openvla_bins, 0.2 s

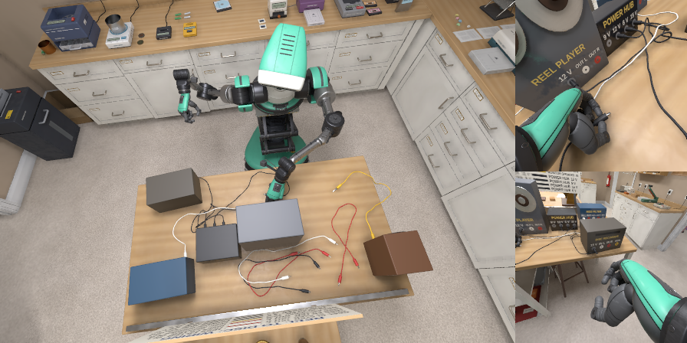R -318 -273 1203, 47 58 67, -49 80 -35, 14, tips 17 26 107, 17 67 108, 6 44 74, -10 41 66, -21 39 59. L 53 123 1170, -18 33 93, 27 -89 37, 3, tips 17 -33 107, 18 -58 109, 6 -44 74, -10 -40 66, -22 -39 60. Base. Camera 1110, -5 -42 -90

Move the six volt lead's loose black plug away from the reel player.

128 128 128 128 128 128 39 128 128 128 128 128 128 128 128 128 128 128 128 128 128 128 128 127 124 128 128 128 0 129 127 127 129 129 126 128 128 128 128 128 128 128 128 128 128 128 128
